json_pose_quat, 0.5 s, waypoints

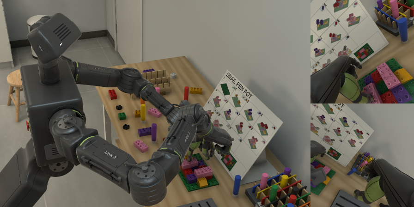R 504 -285 223, 1 0 -100, 100 0 1, 26, tips 15 18 124, 15 75 125, 6 44 74, -10 40 66, -21 39 60. L 549 -102 59, -1 -1 -100, -100 1 1, 53, tips 14 0 124, 15 -92 125, 7 -44 74, -10 -41 66, -22 -39 59. Base. Camera -75 -1260 1143, 29 79 -54, 94 -34 2
{"right": {"position": [0.504, -0.285, 0.223], "rotation": [0.002, 0.708, 0.706, 0.004], "gripper": 0.026, "thumb": [0.015, 0.018, 0.124], "index": [0.015, 0.075, 0.125], "middle": [0.006, 0.044, 0.074], "ring": [-0.010, 0.040, 0.066], "little": [-0.021, 0.039, 0.060]}, "left": {"position": [0.549, -0.102, 0.059], "rotation": [0.005, 0.702, -0.712, 0.001], "gripper": 0.053, "thumb": [0.014, 0.000, 0.124], "index": [0.015, -0.092, 0.125], "middle": [0.007, -0.044, 0.074], "ring": [-0.010, -0.041, 0.066], "little": [-0.022, -0.039, 0.059]}, "base": [0.000, 0.000, 0.000]}

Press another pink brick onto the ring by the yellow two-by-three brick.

{"right": {"position": [0.505, -0.285, 0.223], "rotation": [0.001, 0.708, 0.706, 0.003], "thumb": [0.015, 0.018, 0.125], "middle": [0.006, 0.043, 0.073], "little": [-0.021, 0.039, 0.059]}, "left": {"position": [0.547, -0.101, 0.050], "rotation": [0.003, 0.703, -0.711, -0.001], "gripper": 0.049, "thumb": [0.015, -0.004, 0.125], "index": [0.015, -0.093, 0.125], "middle": [0.007, -0.044, 0.075]}}
